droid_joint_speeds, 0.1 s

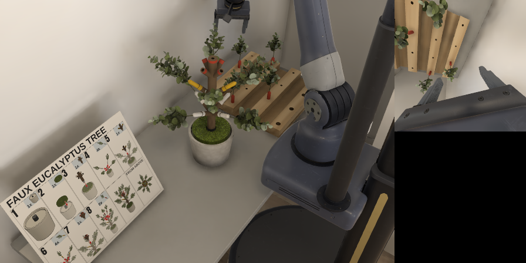R joints 24 37 77 -6 51 32, 550 -243 270, 20 -18 -96, 80 60 5, 90. Torso joints 508. Base. Camera -218 965 1173, 43 -56 -71, -80 -60 -1

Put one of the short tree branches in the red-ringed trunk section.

[0.21, 0.30, 0.09, -0.25, -0.63, -0.24, 0.19, 0.000, 0.000, 0.000, 0.00]
